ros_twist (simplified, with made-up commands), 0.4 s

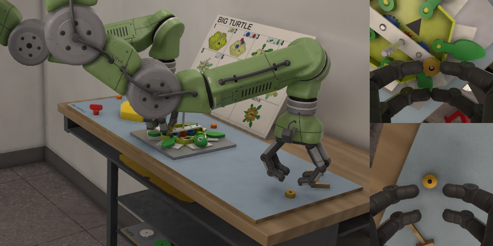R 499 -362 37, 0 0 -100, -49 87 0, 27, tips 18 -21 130, 18 21 131, -18 22 131, -18 -21 131. L 419 18 41, 1 0 -100, -78 -62 0, 17, tips 19 16 131, 18 -17 131, -18 -8 128, -18 7 128. Base. Camera -344 -1142 522, 55 77 -31, 82 -57 5

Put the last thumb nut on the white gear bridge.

right_twist: {linear: {x: 0.000, y: 0.000, z: 0.000}, angular: {x: 0.00, y: 0.00, z: 0.00}}
right_gripper: {position: 0.027}
right_thumb: {thumb_x: 0.000, thumb_y: 0.000, thumb_z: 0.000}
right_index: {index_x: 0.000, index_y: 0.000, index_z: 0.000}
right_middle: {middle_x: 0.000, middle_y: 0.000, middle_z: 0.000}
right_ring: {ring_x: 0.000, ring_y: 0.000, ring_z: 0.000}
left_twist: {linear: {x: -0.015, y: -0.033, z: 0.000}, angular: {x: -0.01, y: 0.01, z: 2.21}}
left_gripper: {position: 0.026}
left_thumb: {thumb_x: 0.000, thumb_y: 0.014, thumb_z: 0.000}
left_index: {index_x: 0.000, index_y: -0.015, index_z: 0.001}
left_middle: {middle_x: 0.000, middle_y: -0.018, middle_z: 0.003}
left_ring: {ring_x: 0.000, ring_y: 0.018, ring_z: 0.003}
cmd_vel: {linear: {x: 0.000, y: 0.000}, angular: {z: 0.000}}
